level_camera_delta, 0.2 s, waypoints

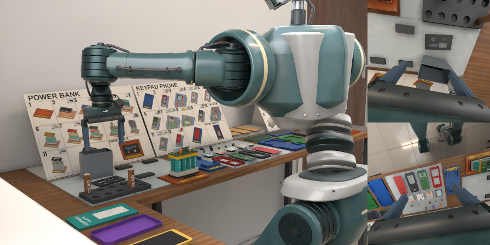R 197 187 1446, 0 100 0, -76 0 -65, 110. L -257 294 1303, 1 100 1, -83 1 -56, 105. Base. Camera 402, 0 17 98, 100 2 0

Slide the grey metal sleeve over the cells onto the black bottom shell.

R500499500 L475502505500501501503 B500500500
